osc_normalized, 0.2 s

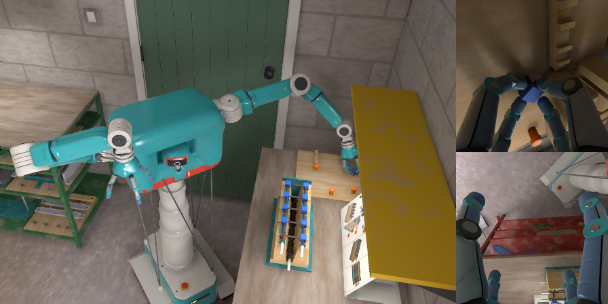R 322 -267 369, 0 1 -100, 0 100 1, 126, tips 0 -73 123, 72 0 123, 0 72 123, -72 0 123. L 380 756 37, 40 14 -91, 6 98 18, 22, tips 0 17 123, 18 0 123, 0 -19 123, -19 0 123. Base. Camera 1306 -509 1287, -67 41 -62, 52 86 1

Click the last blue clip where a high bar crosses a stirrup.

[0.000, 0.000, 0.000, 0.000, 0.000, 0.000, -1.00, 0.000, 0.000, 0.000, 0.000, 0.000, 0.000, 0.000, 0.000, 0.000, 0.000, 0.000, 0.000, 0.000, 0.000, 0.000, 0.000, 0.000, 0.000, 0.92, 0.000, -0.024, -0.015, -0.028, 0.000, -0.018, 0.000, 0.028, -0.018, 0.028, 0.000, -0.018, 0.000, 0.000, 0.000]
